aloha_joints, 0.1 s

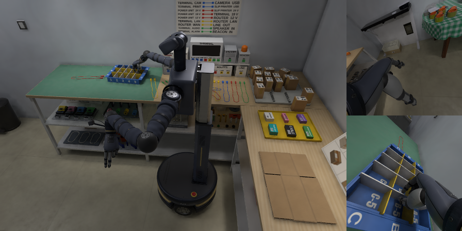R joints 31 61 -11 58 68 -53 -18, 576 -652 64, 10 -4 -99, 98 -14 10, 4, tips 15 33 125, 16 61 125, 7 44 73, -10 40 65, -21 39 58. L joints 98 85 -104 125 58 -114 154, 380 495 155, 22 12 -97, 42 -91 -2, 96, tips 15 12 123, 24 -105 125, 6 -106 125, -10 -40 66, -21 -39 60. Torso joints 683. Base. Camera -141 1242 1091, 15 -77 -62, -98 -17 -3
[1.716, 1.490, -1.814, 2.181, 1.011, -1.983, 2.688, 1.00, 0.015, 0.012, 0.123, 0.024, -0.105, 0.125, 0.006, -0.106, 0.125, -0.010, -0.040, 0.066, -0.021, -0.039, 0.060, 0.540, 1.062, -0.195, 1.016, 1.179, -0.928, -0.307, 0.04, 0.015, 0.033, 0.125, 0.016, 0.061, 0.125, 0.007, 0.044, 0.073, -0.010, 0.040, 0.065, -0.021, 0.039, 0.058, 0.683, 0.000, 0.000, 0.000]

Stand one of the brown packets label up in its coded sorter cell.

[1.716, 1.491, -1.814, 2.182, 1.011, -1.982, 2.688, 1.00, 0.015, 0.011, 0.123, 0.023, -0.106, 0.124, 0.006, -0.106, 0.125, -0.010, -0.040, 0.066, -0.021, -0.039, 0.059, 0.500, 1.111, -0.178, 1.132, 1.171, -0.968, -0.211, 0.05, 0.015, 0.033, 0.125, 0.015, 0.061, 0.126, 0.007, 0.043, 0.074, -0.010, 0.040, 0.065, -0.021, 0.039, 0.059, 0.683, 0.000, 0.000, 0.000]
